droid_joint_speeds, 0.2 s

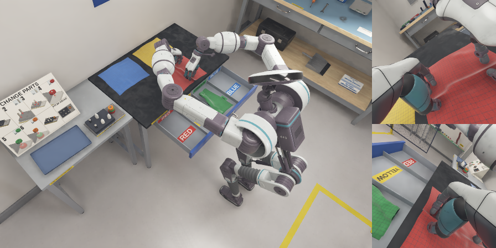R joints 119 46 -82 99 110 -64 -44, 733 -91 841, 1 0 -100, -1 100 0, 19, tips 21 36 153, 30 79 156, 6 71 155. L joints 126 13 -93 56 121 -63 -55, 901 -103 841, 0 0 -100, 0 100 0, 31, tips 22 -33 154, 30 -94 155, 6 -75 155. Torso joints 276. Base. Camera -5 928 2158, 31 -44 -84, -75 -66 7

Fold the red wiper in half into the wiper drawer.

[0.00, 0.00, 0.00, 0.00, 0.00, 0.00, 0.00, 0.92, 0.001, 0.020, -0.001, 0.000, -0.017, -0.001, 0.000, -0.018, 0.000, 0.00, -0.01, 0.00, -0.01, 0.00, 0.00, 0.00, 0.89, 0.001, -0.009, 0.001, 0.000, 0.000, 0.000, 0.000, 0.020, 0.000, 0.000, 0.000, 0.000, 0.00]
